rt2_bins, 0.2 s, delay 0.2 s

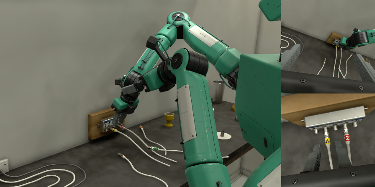R 544 -414 107, 28 -32 -90, -76 -65 0, 30. L 515 -10 379, 44 -81 -39, -76 -57 31, 110. Camera 660 935 605, -15 -95 -26, -99 14 4

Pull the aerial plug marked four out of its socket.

0 132 125 117 128 128 128 185 128 128 128 128 128 128 0
